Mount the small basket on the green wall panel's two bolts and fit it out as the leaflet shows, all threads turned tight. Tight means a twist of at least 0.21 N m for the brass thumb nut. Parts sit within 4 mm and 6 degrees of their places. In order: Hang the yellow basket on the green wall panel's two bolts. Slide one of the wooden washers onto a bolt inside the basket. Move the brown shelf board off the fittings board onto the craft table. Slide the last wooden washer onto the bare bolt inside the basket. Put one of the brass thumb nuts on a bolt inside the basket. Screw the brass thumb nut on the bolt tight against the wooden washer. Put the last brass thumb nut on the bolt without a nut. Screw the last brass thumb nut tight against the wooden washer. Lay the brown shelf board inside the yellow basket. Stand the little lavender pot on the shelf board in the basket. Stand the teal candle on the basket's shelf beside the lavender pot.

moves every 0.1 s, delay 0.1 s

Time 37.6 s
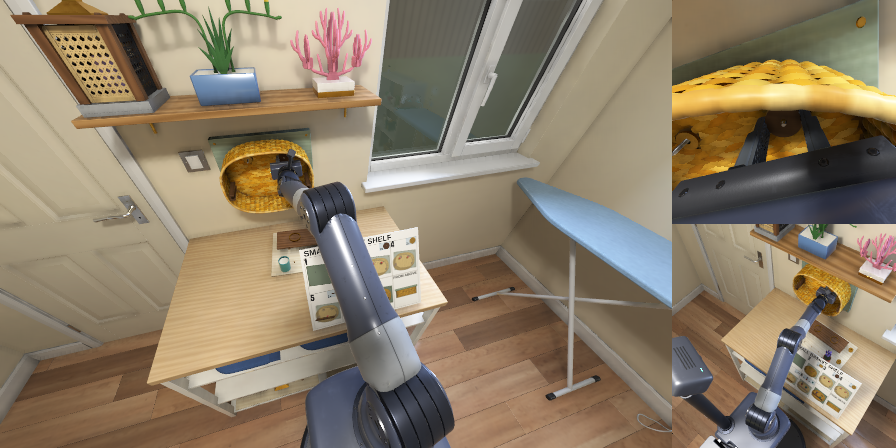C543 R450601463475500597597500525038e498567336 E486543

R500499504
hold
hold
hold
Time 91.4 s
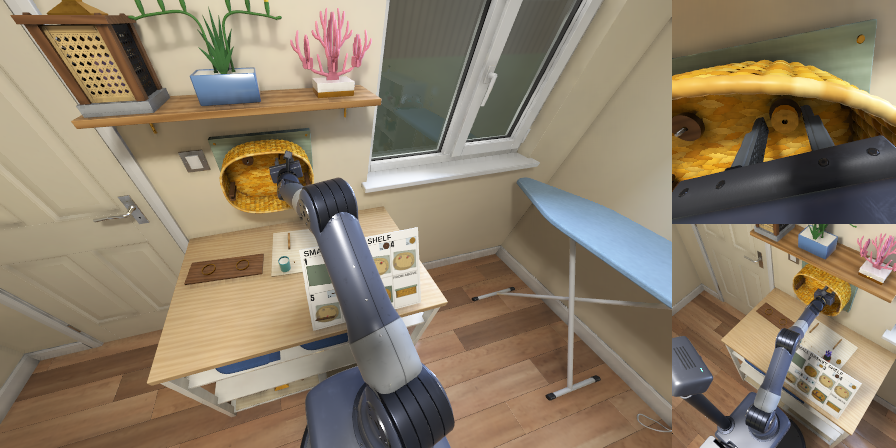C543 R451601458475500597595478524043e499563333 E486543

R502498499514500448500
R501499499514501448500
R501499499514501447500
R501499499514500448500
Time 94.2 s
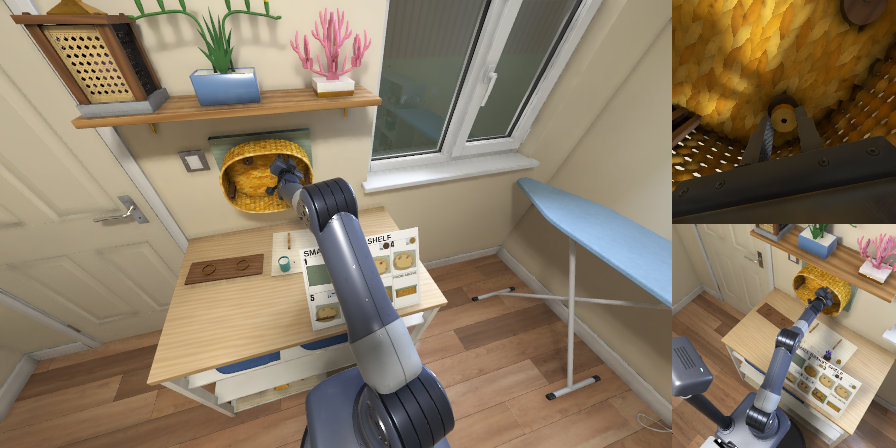C543 R451601458476500597425437481030e499563333 E486543

R501498501495500521500
R501499500489499541500
R501499500487499552500
R501499500486500554500
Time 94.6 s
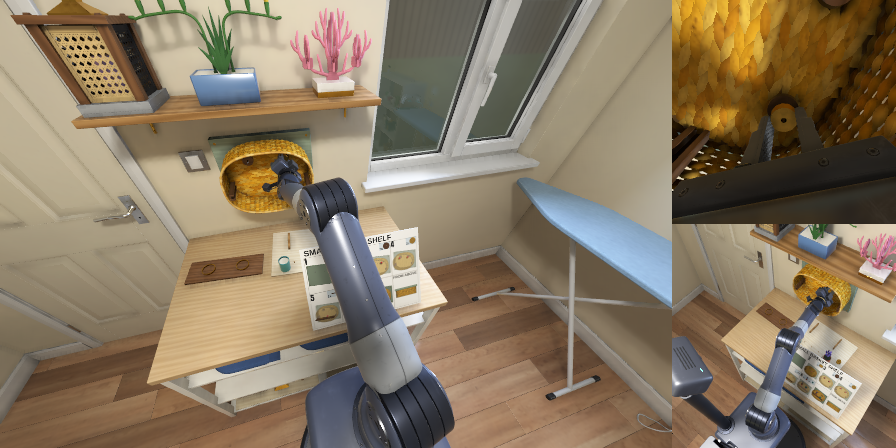C543 R451601458475500597448416487029e499563334 E486543

R501498500486500555500
R501498500487499555500
R501498500487499554500
R501498500486500554500
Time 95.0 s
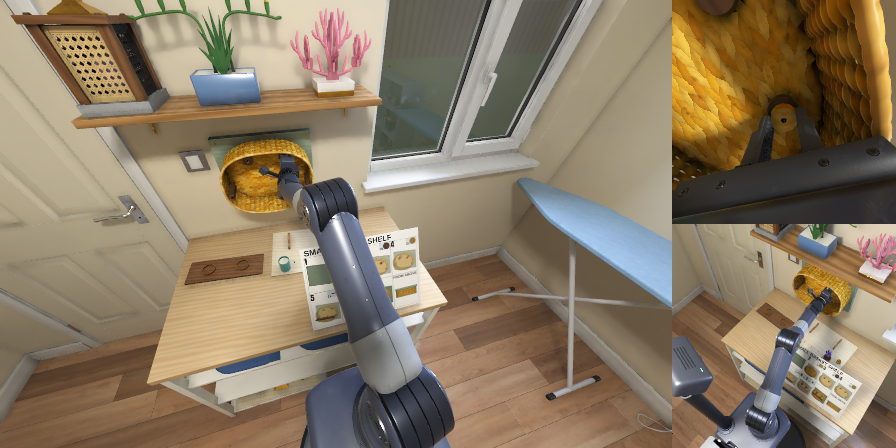C543 R451601458476500597516401504029e499563334 E486543

R501498500486500555500
R501498500487500554500
R501498500486500555500
R501498500486500555500
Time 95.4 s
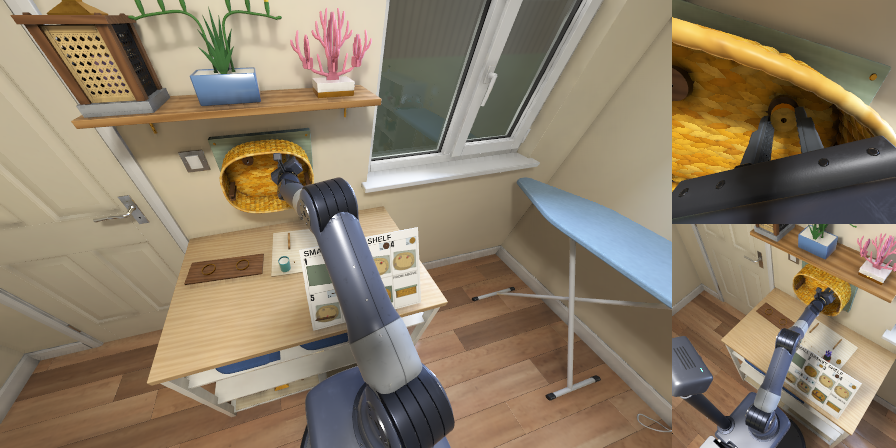C543 R451601458475500597587455522029e499563334 E486543

R501498500487500555500
R501498500487500555500
R501498500486500555500
R501498500486500555500
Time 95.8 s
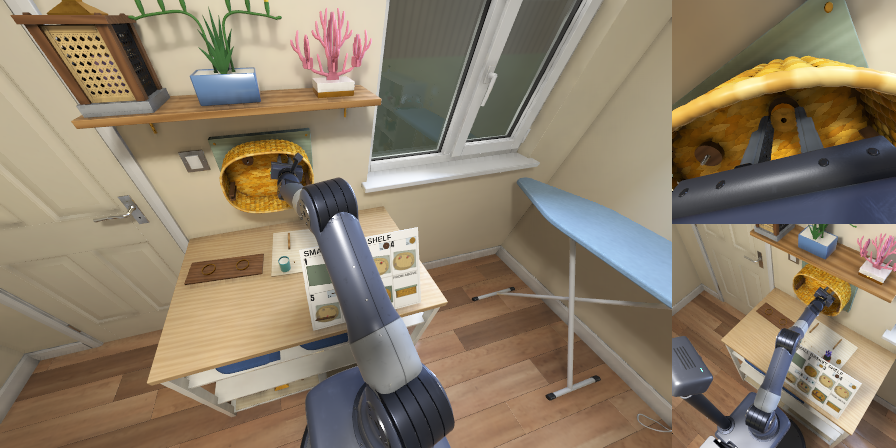C543 R451601458475500597590537523029e499563334 E486543

R501498500487500554500
R502498500487500554500
R502498500487500554500
R502498500487500555500
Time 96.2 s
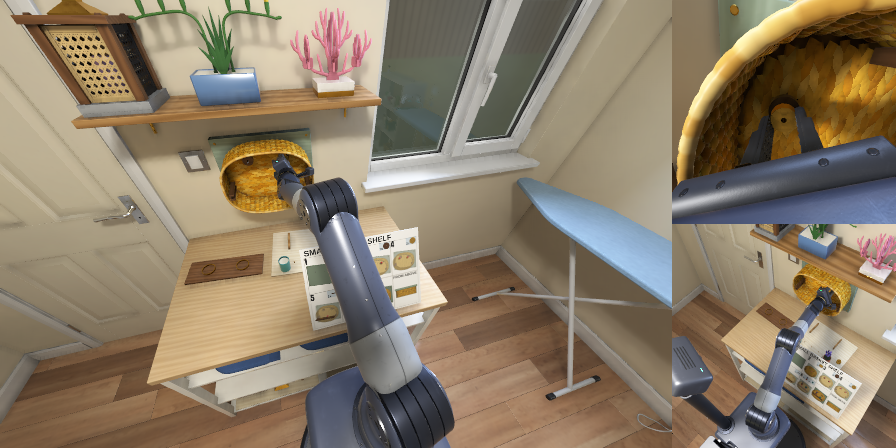C543 R451601458475500597543590511029e499563334 E486543

R502498499487500554500
R502498499487500554500
R502498499487500555500
R502499499487500555500
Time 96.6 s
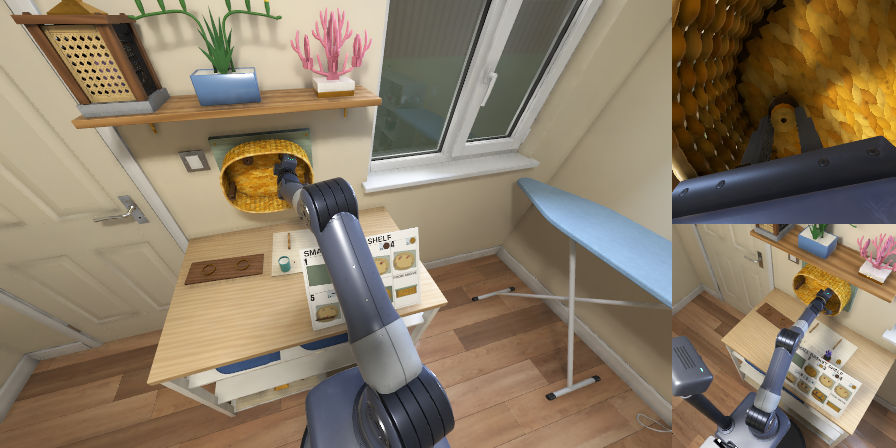C543 R451601458475500597455588488029e499563333 E486543

R502499499487500554500
R502499499486500555500
R502499499486500554500
R501499499487500552500
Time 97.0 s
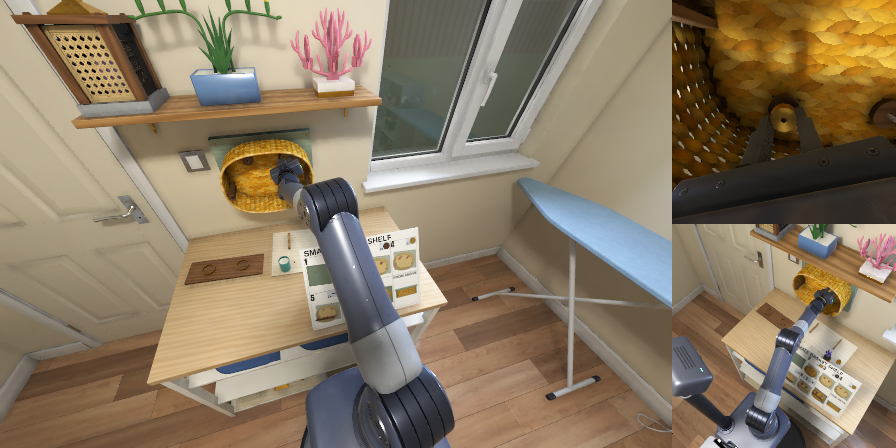C543 R451601458475500597406524476029e499563333 E486543

R501499499492500534500
R501499499497500513500
hold
hold
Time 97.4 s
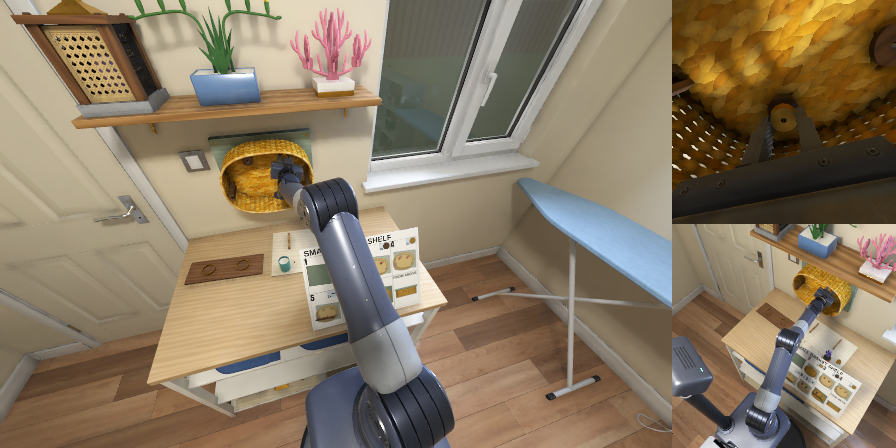C543 R451601458475500597407473476029e499563333 E486543

hold
hold
hold
hold
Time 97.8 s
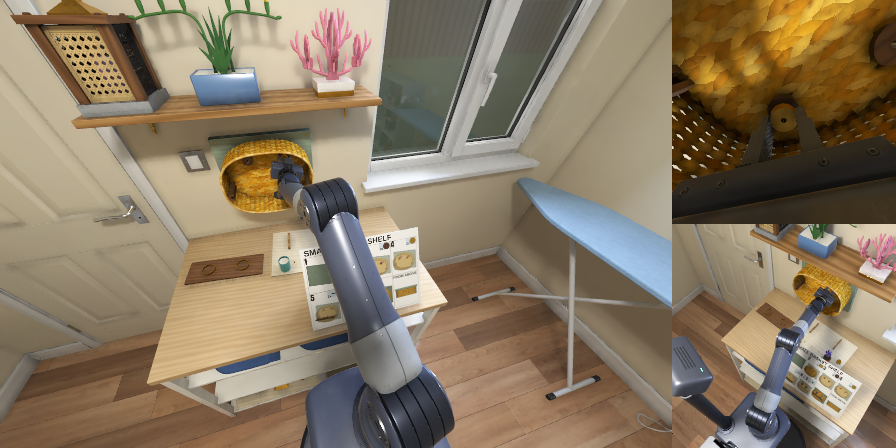C543 R451601459475500597407472476029e499563334 E486543

hold
hold
hold
hold
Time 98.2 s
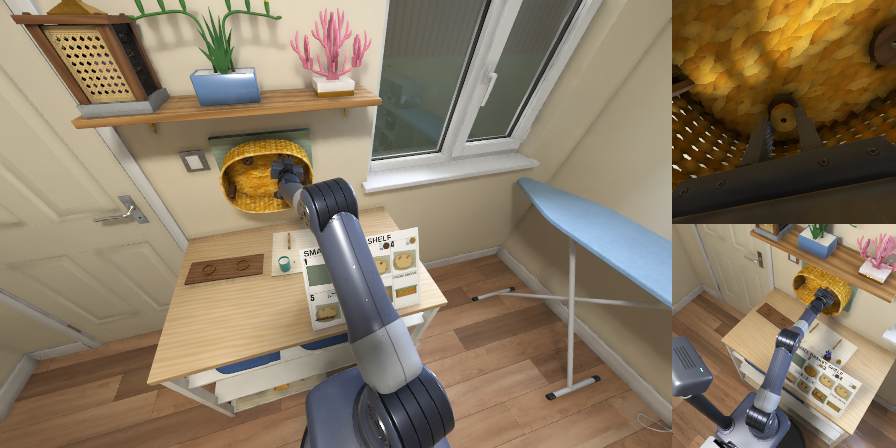C543 R451601459475500597407472476029e499563334 E486543

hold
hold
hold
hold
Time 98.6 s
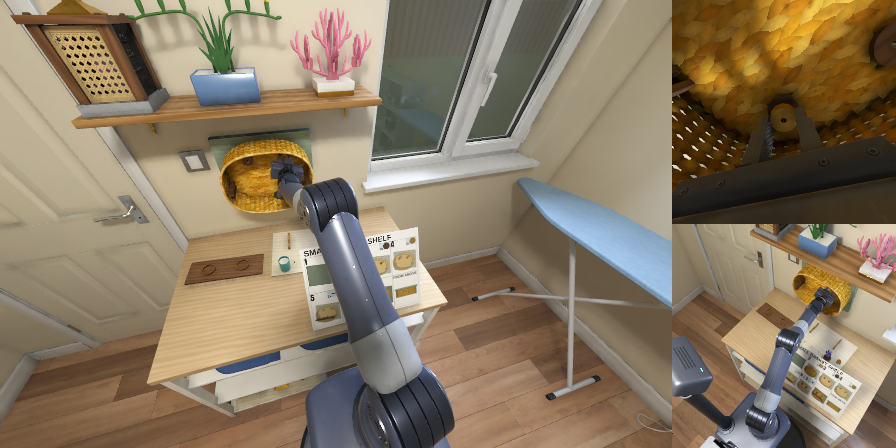C543 R451601459475500597407472476029e499563334 E486543

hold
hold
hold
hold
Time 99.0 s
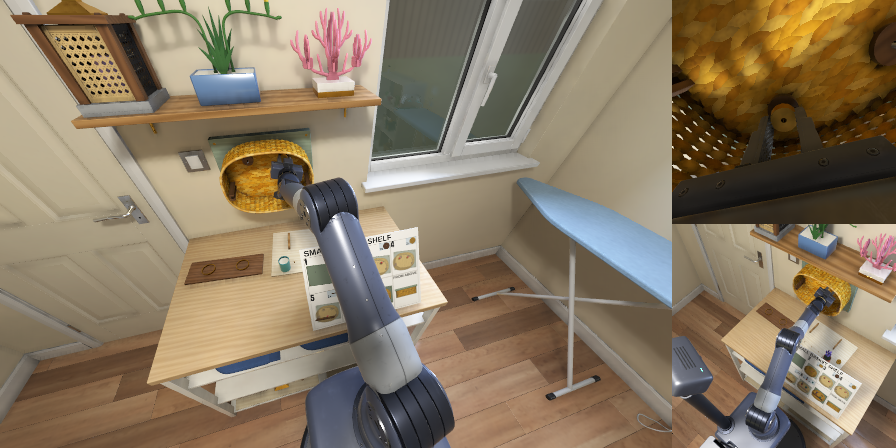C543 R451601459475500597407472476029e499563334 E486543

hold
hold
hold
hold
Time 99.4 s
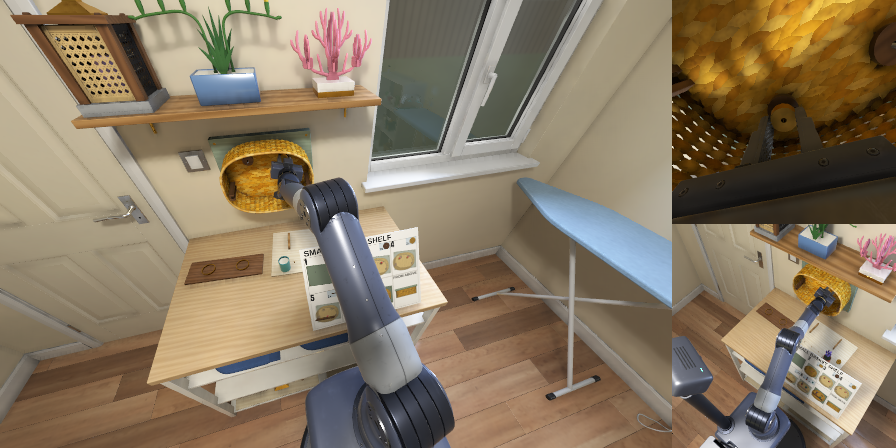C543 R451601459475500597407472476029e499563334 E486543

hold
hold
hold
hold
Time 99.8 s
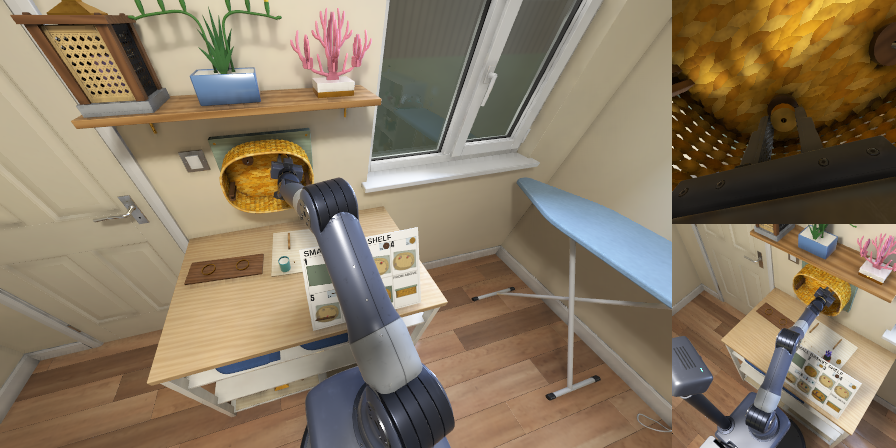C543 R451601459475500597407472476029e499563334 E486543

R501500499500500500510
hold
hold
hold
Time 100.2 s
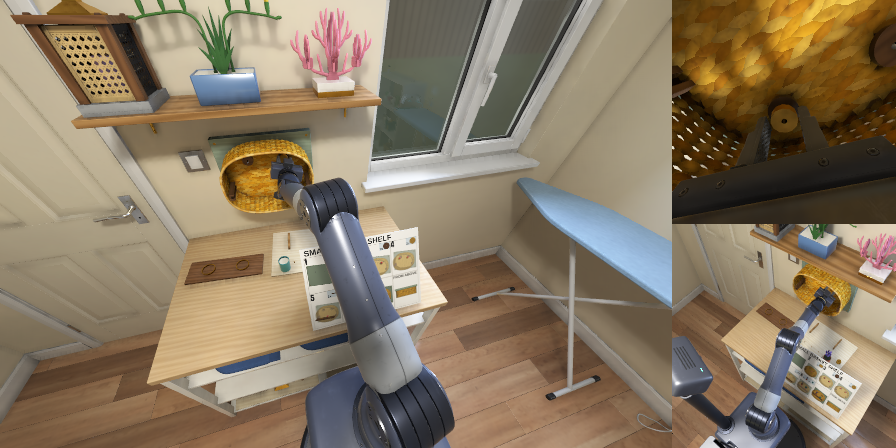C543 R451601458475500597407472476039e499563334 E486543

R502498499501500499500
R502498498505500482500
R501498498510501460500
R501498498514501449500
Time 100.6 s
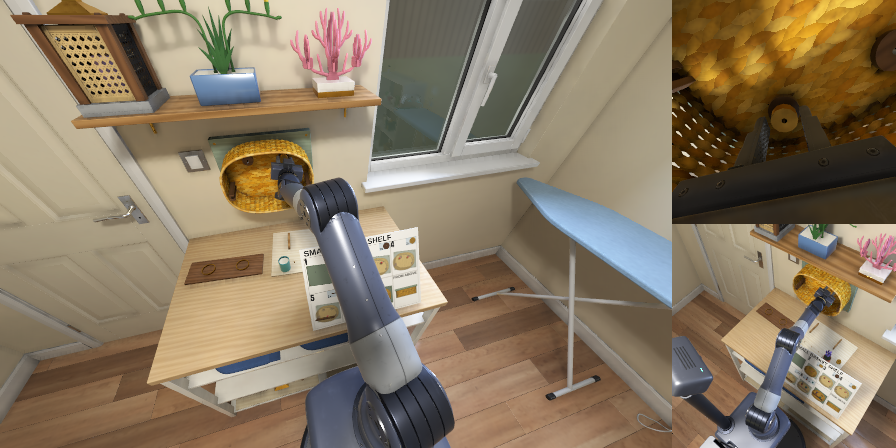C543 R451601458475500597405483475039e499563333 E486543

R501498499514500446500
R502499499514500445500
R501498499514500446500
R501499499514500446500
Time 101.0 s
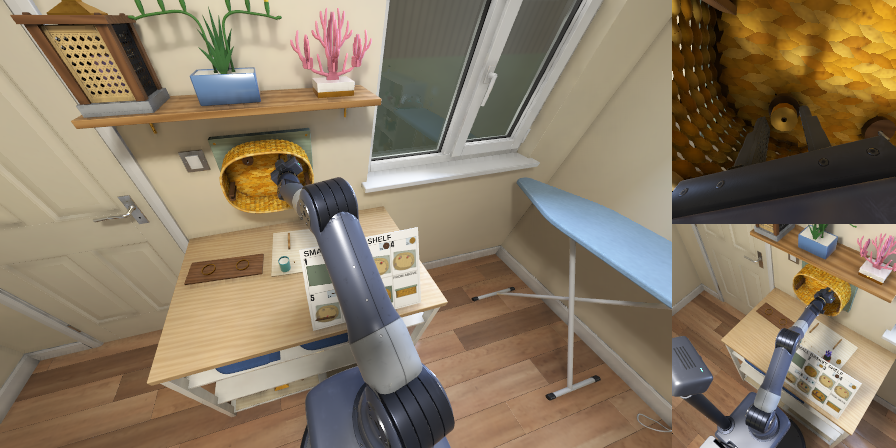C543 R451601458475500597417552479039e499563333 E486543

R501499499514500446500
R501499499515500445500
R501499499514500447500
R501499499514501447500
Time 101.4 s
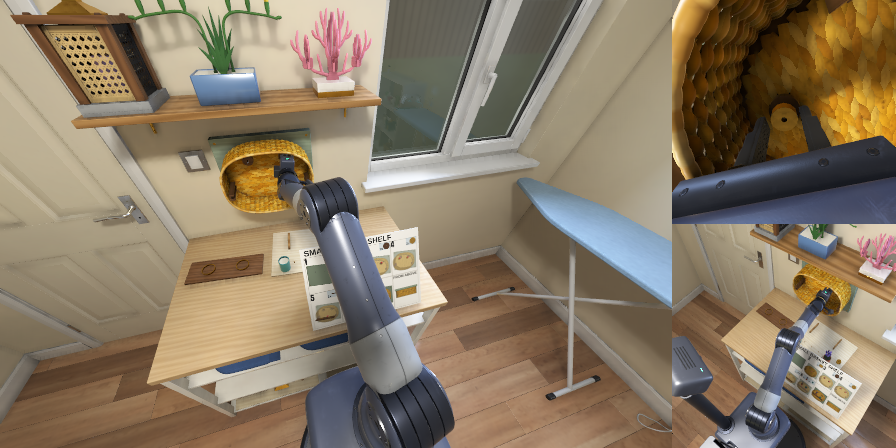C543 R451601458475500597483598496039e499563333 E486543

R501498499514501446500
R501499499514500445500
R501499499514500446500
R502499499514500446500
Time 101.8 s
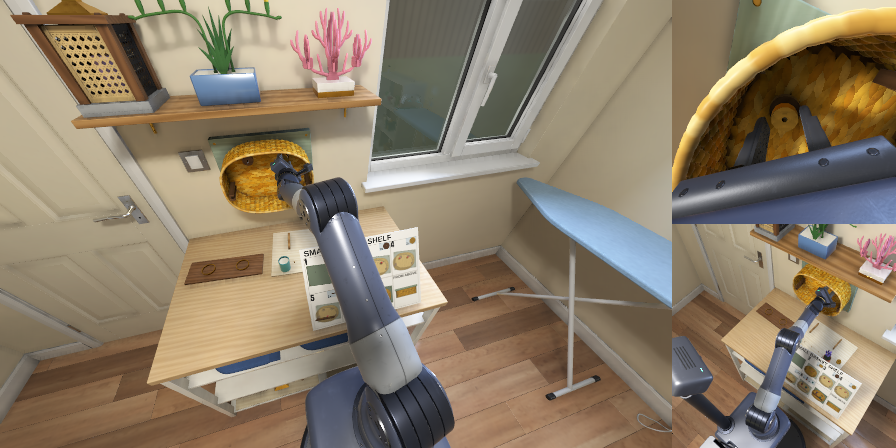C543 R451601458475500597567572517039e499563333 E486543

R501499499514500446500
R501499499514500446500
R501499499514501447500
R502499499515501446500
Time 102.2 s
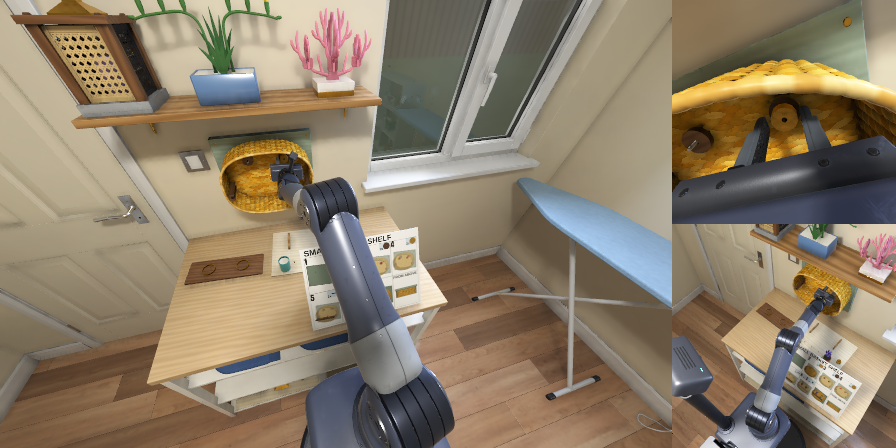C543 R451601458475500597597506525039e499563333 E486543

R501499499514500445500
R501499499514500445500
R501498499514500446500
R502499499514501445500
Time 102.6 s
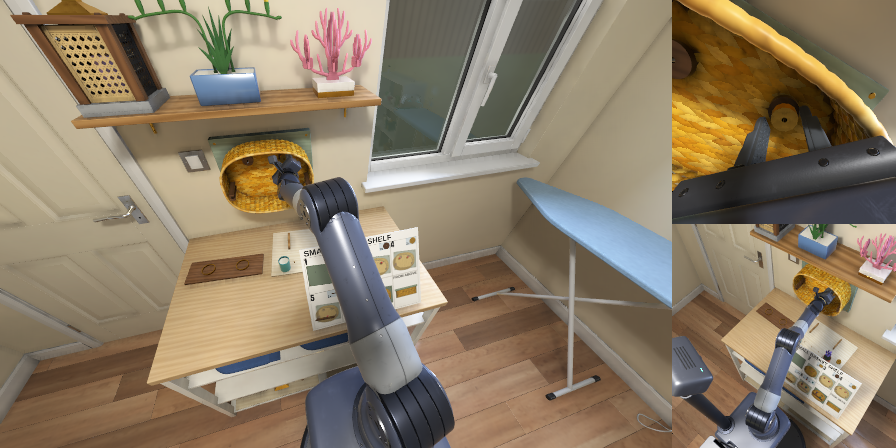C543 R451601458475500597561423516039e499563333 E486543

R502498499515501446500
R501499499515500446500
R501499500514500447500
R501499499509500464500
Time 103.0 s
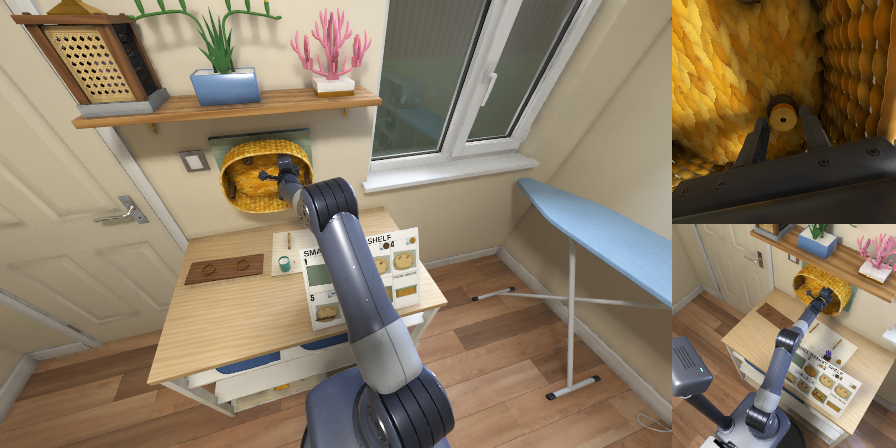C543 R451601458475500597484401495039e499563333 E486543

R501499499
R501499499501500498500
hold
hold
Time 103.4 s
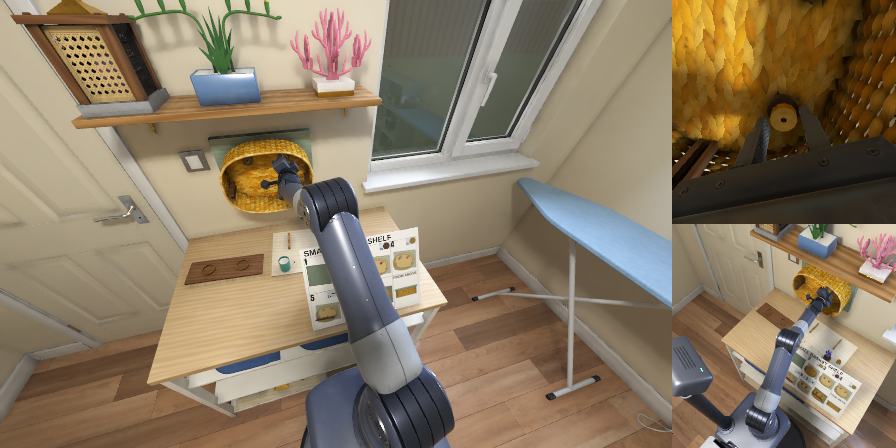C543 R451601458475500597454412488039e499563333 E486543

hold
hold
hold
hold
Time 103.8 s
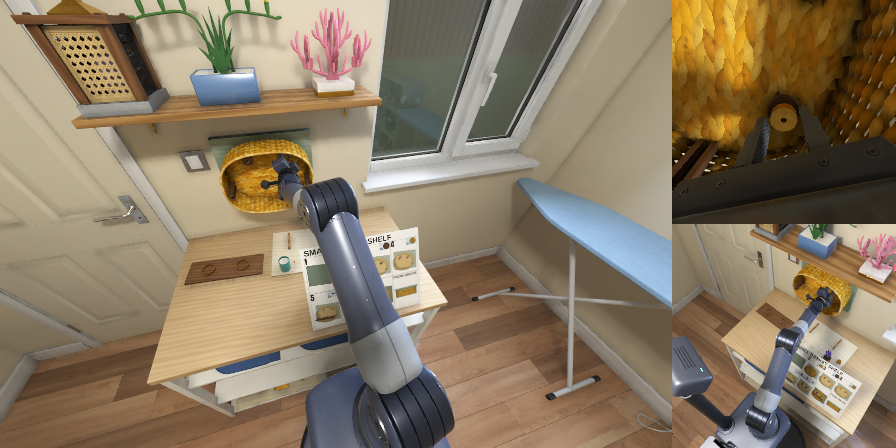C543 R451601458475500597454412488039e499563333 E486543

hold
hold
hold
hold
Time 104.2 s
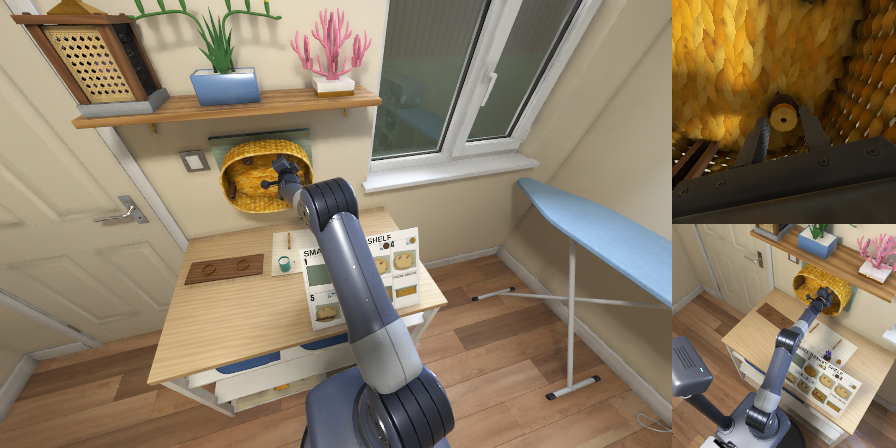C543 R451601458475500597454412488039e499563333 E486543

hold
hold
hold
hold
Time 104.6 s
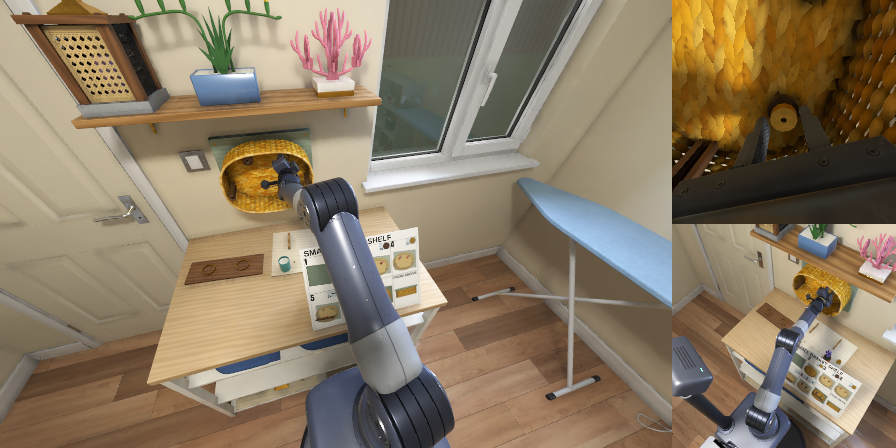C543 R451601458475500597454412488039e499563333 E486543

hold
R501499499500500500461
hold
hold
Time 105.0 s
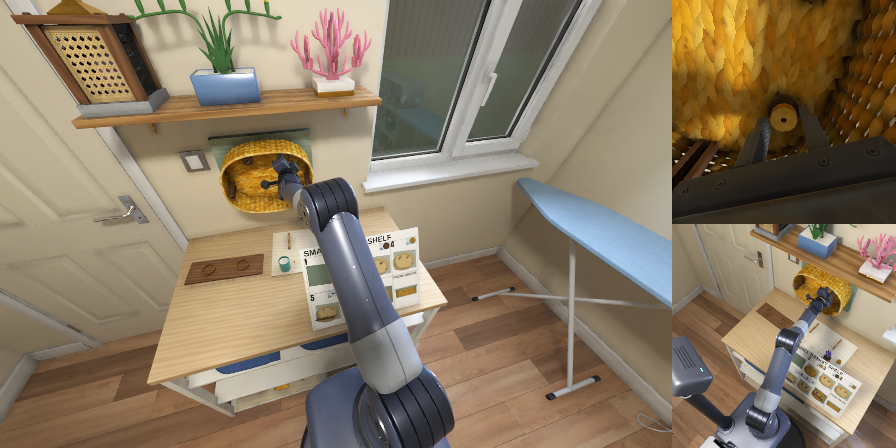C543 R451601458475500597454412488034e499563333 E486543

hold
hold
R501498499496500514500
R501498499491500536500
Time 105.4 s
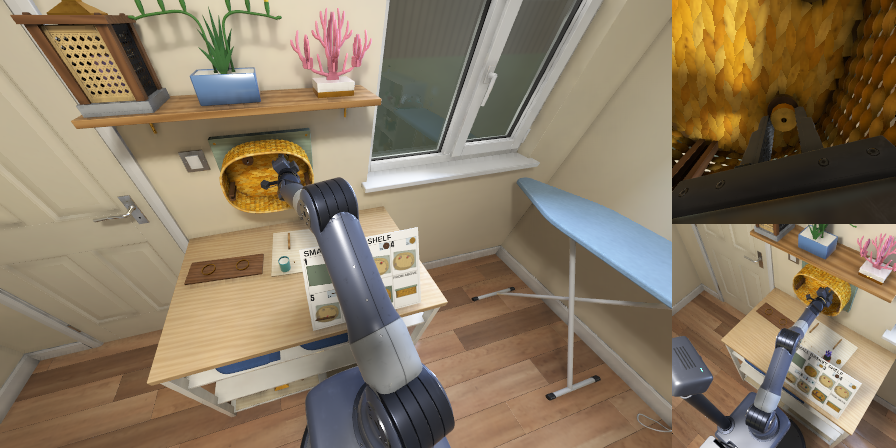C543 R451601458475500597454412488029e499563333 E486543

R501499499487500550500
R501499499486500554500
R501499499486500555500
R501499499486499553500
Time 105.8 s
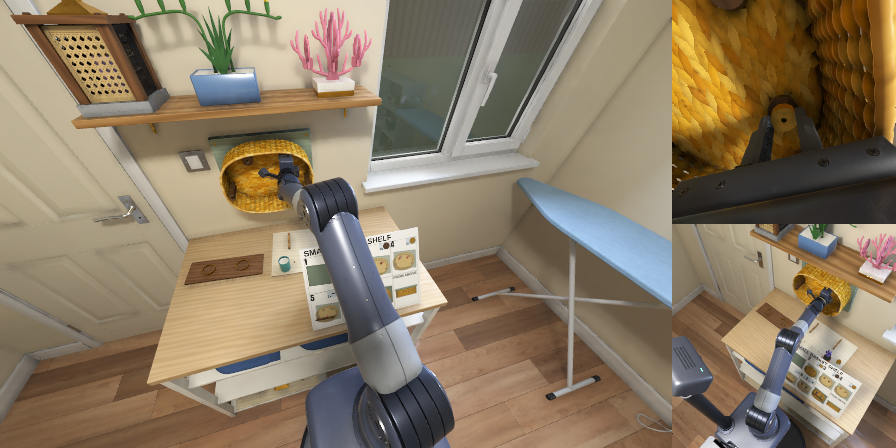C543 R451601458476500597518402504029e499563333 E486543

R501499499486499554500
R501499499486500554500
R501499499486500555500
R501499499486499555500
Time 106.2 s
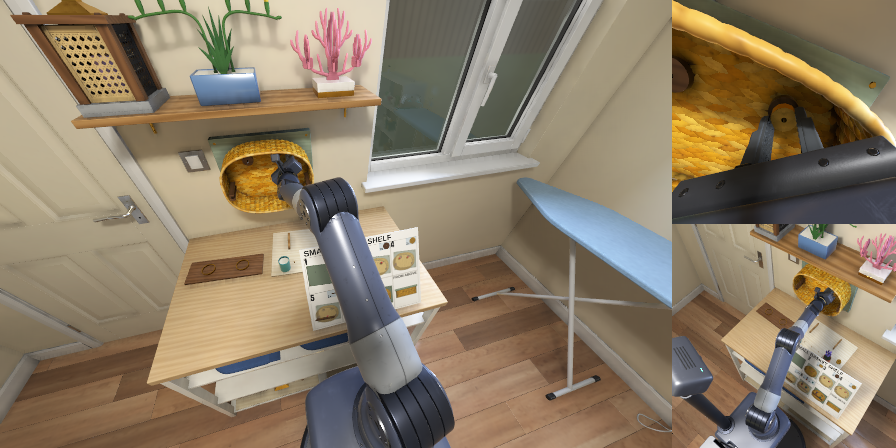C543 R451601458476500597583448521029e499563333 E486543

R501499499486499554500
R501499499487500554500
R501499499487500554500
R501499499486499555500
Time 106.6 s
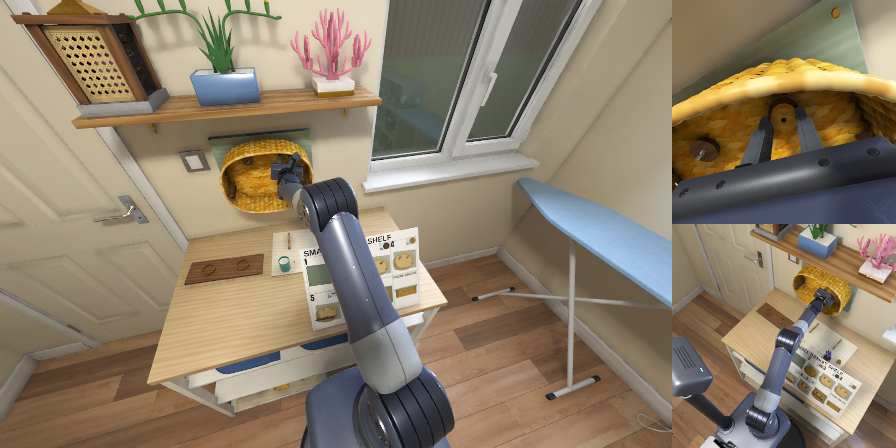C543 R451601458476500597593529523029e499563333 E486543

R501499499486499554500
R501499499486499554500
R501499499487499554500
R501499499487499555500
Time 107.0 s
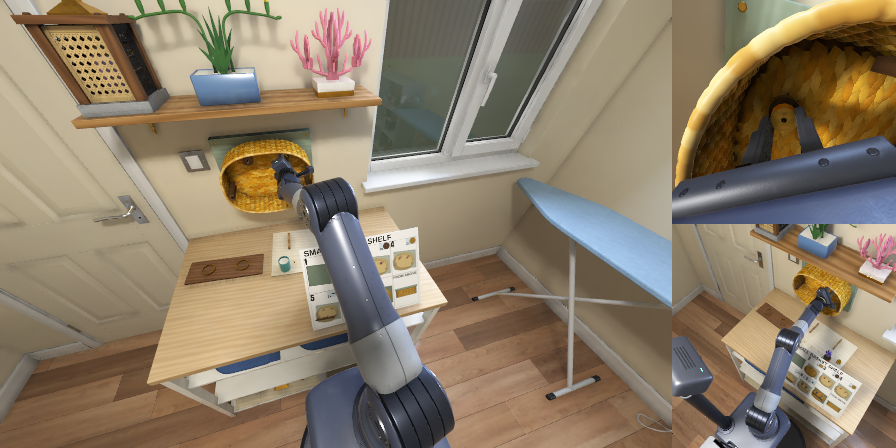C543 R451601458476500597549586512029e499563333 E486543

R501499499487500554500
R501498499486500555500
R501498499486500555500
R501498499486500555500
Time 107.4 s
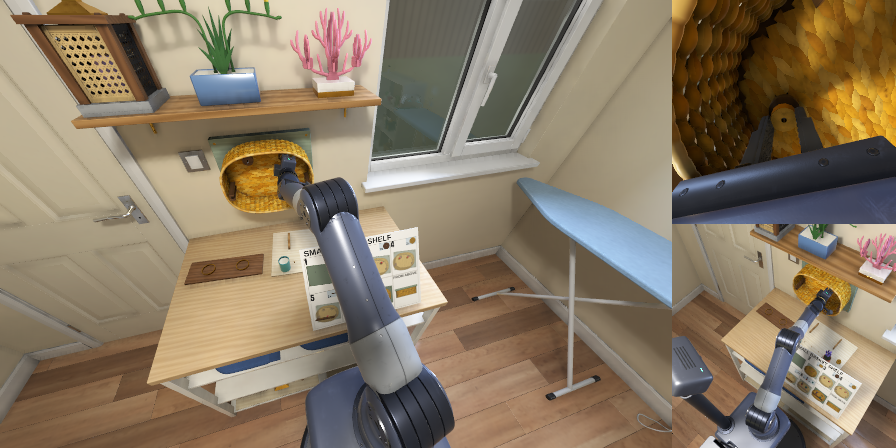C543 R451601458475500597462592490029e499563333 E486543

R501498499487500555500
R501498499487500554500
R501498499486500555500
R501498499486500555500
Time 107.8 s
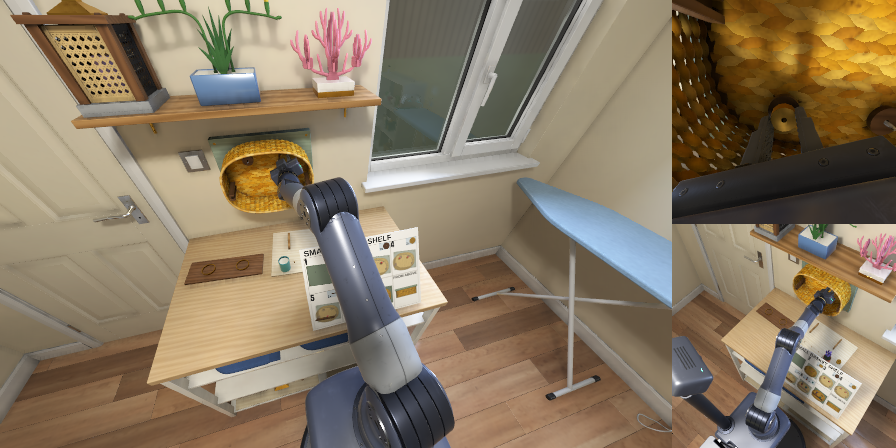C543 R451601458475500597408531476029e499563333 E486543

R501498499490500540500
R501498499496500518500
hold
hold
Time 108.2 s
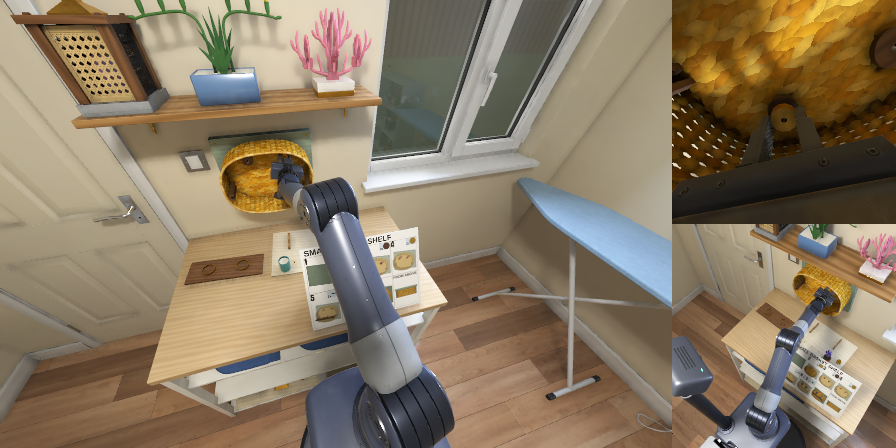C543 R451601458475500597406474476029e499563333 E486543

hold
hold
hold
hold
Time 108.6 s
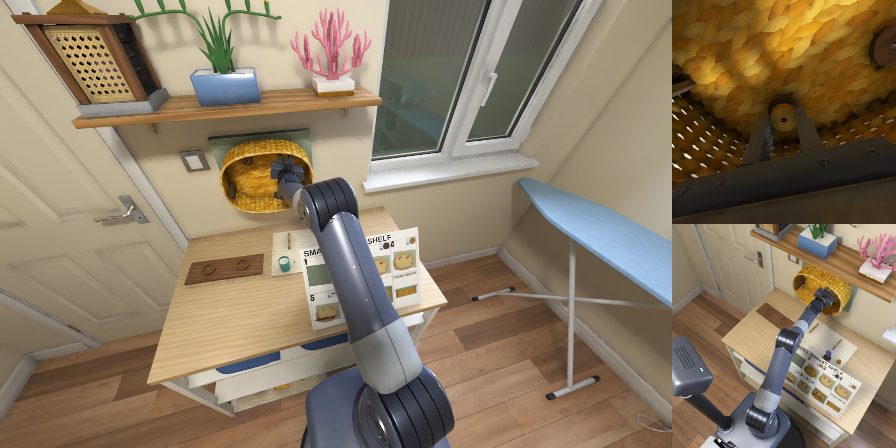C543 R451601458475500597407473476029e499563333 E486543

hold
hold
hold
hold
